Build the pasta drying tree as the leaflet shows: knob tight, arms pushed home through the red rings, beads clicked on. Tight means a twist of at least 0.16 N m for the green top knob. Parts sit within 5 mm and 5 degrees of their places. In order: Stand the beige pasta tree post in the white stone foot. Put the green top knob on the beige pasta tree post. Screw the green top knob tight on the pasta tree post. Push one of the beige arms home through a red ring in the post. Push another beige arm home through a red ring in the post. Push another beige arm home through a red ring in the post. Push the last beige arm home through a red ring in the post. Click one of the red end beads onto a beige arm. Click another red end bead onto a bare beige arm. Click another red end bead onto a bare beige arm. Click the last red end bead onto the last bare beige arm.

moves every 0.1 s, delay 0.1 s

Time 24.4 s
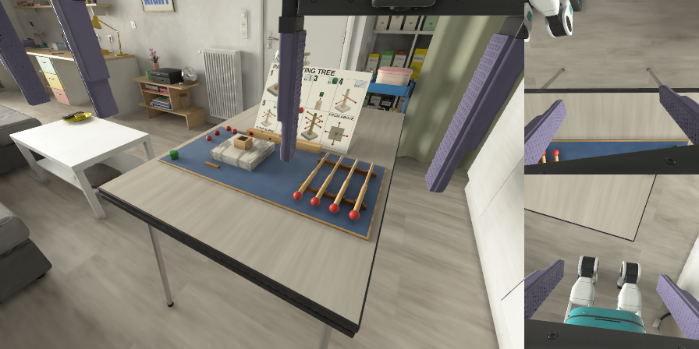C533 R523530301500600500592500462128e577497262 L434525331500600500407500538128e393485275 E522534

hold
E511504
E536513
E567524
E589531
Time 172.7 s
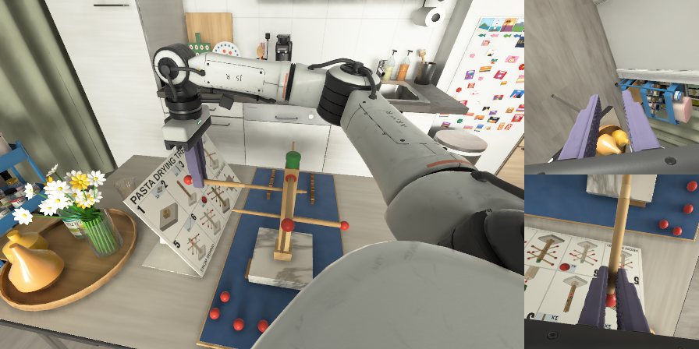C535 R464587364500600500483500401012e535529349 L368538213436571530435429529030e407529128 E450536

R529500495
R529500495
R528500495e527500498
R525500496e525499497
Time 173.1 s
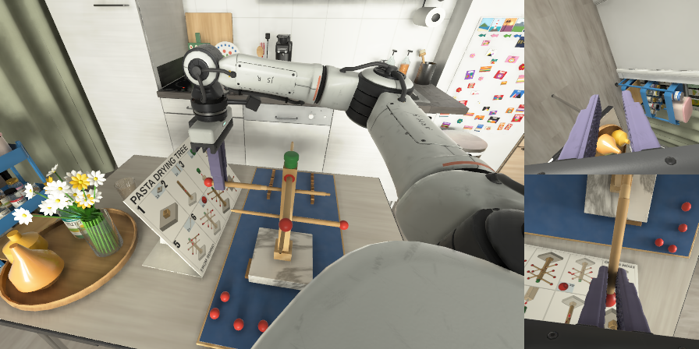C535 R476587362501600500483500401012e548530349 L368538213436571530435429529030e407529128 E450536

R522500496500501499500
R516500497
R512500498
R510500499
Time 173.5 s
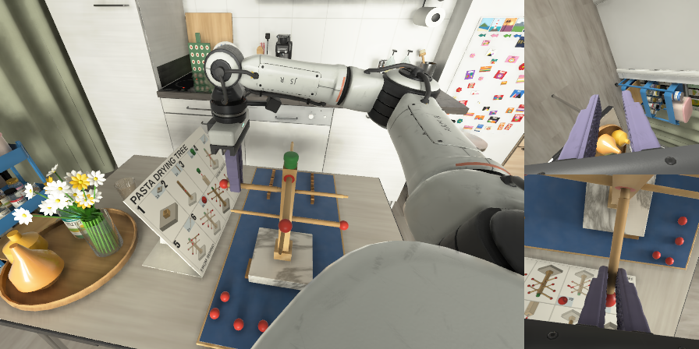C535 R485587360501600500483500402012e557530348 L368538213436571530435429529030e407529128 E450536

R508500498
R506499499
R504499500
hold
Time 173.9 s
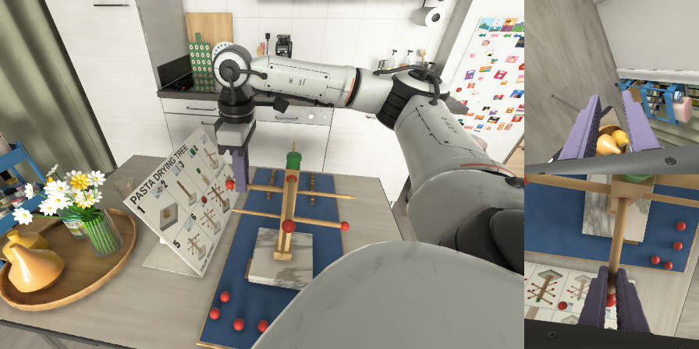C535 R488587360501600500482500402012e561531347 L368538213436571530435429529030e407529128 E450536

R501500499
hold
hold
R501500500500500500518
hold
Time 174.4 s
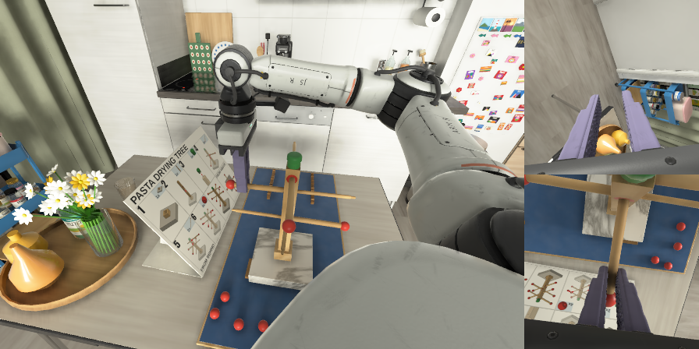C535 R488587360501600500483500402012e561531347 L368538213436571529435429529030e407529128 E450536

hold
hold
hold
hold
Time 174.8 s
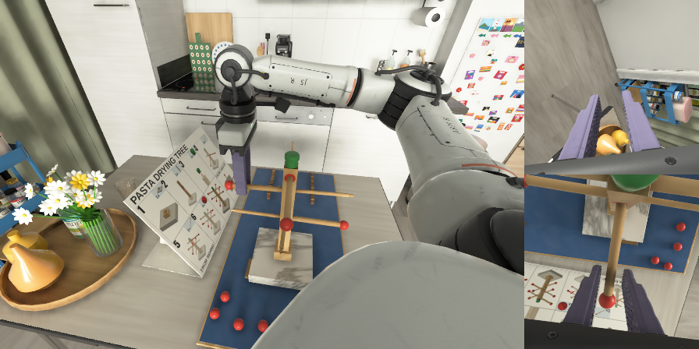C535 R489587360501600500483500402030e561531347 L368538213436571530435429529030e407529128 E450536

hold
hold
R499497500 L505504505500501499505
R499492500 L511510512500502497500
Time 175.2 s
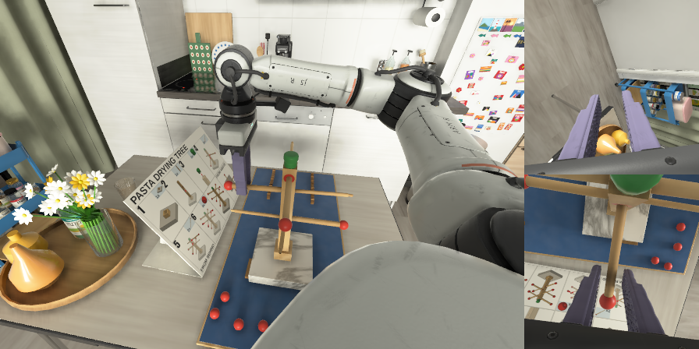C535 R489587360501600500483500402030e561531347 L368538213436571530435430529030e407529129 E450536

R499485500 L519517522500504493500
R501478501 L527524531500506491500
R507472506499500499500 L532528537500507490500
R514467512499500497500 L534530538500508489500
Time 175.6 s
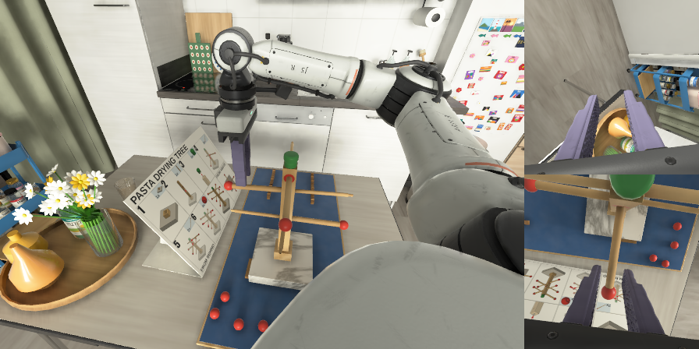C535 R489579360501600500483500402030e561529347 L378547224446577534430437534035e404526133 E450536

R523465519499500496500 L535531539500508488500e488487521
R532465524499500496500e504487497 L535530539501508488500
R540469527499500496500e512480493 L535529539501508489500
R544474527499499496500e517474489 L535530538501509489500
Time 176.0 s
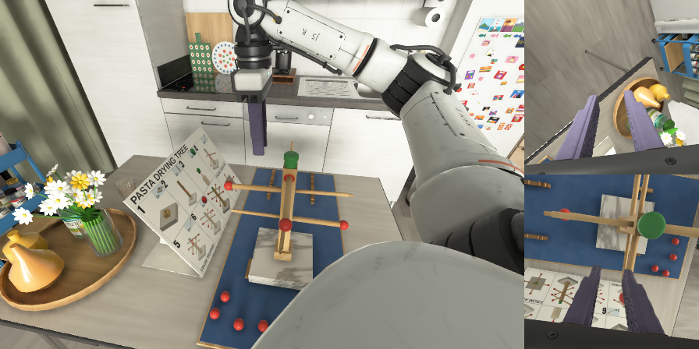C535 R501563369506600498483499401030e561525346 L394561242465585539425449542035e398520143 E450536

R548483526e523479487 L535529538501509489500
R550493525e527491487 L534529538501508489500
R552504524501501500500e528504489 L533527537501508489500
R551512521501501501500e529515490 L531524534502507490500
